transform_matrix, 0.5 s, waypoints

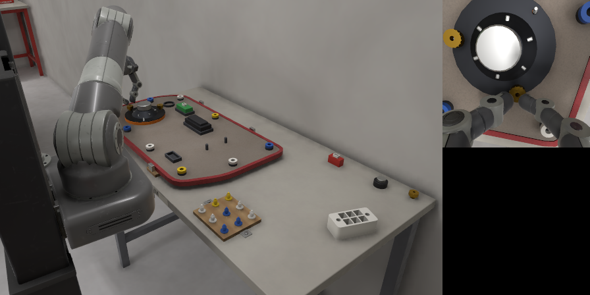R 341 675 954, 6 -7 -100, -97 -26 -4, 6, tips 0 -16 176, 30 124 157, 0 13 178, -30 125 157. Base. Camera -54 -757 1516, 44 76 -48, 86 -51 -2
matrix: 0.252 -0.966 0.058 0.341 -0.964 -0.256 -0.069 0.675 0.081 -0.039 -0.996 0.954; gripper: 0.006; thumb: 0.000 -0.016 0.176; index: 0.030 0.124 0.157; middle: 0.000 0.013 0.178; ring: -0.030 0.125 0.157
base: 0.000 0.000 0.000

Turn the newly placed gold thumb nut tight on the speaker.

matrix: -0.068 -0.996 0.056 0.342 -0.996 0.064 -0.068 0.676 0.064 -0.060 -0.996 0.938; index: 0.030 0.125 0.156; middle: 0.000 0.014 0.178; ring: -0.030 0.125 0.156
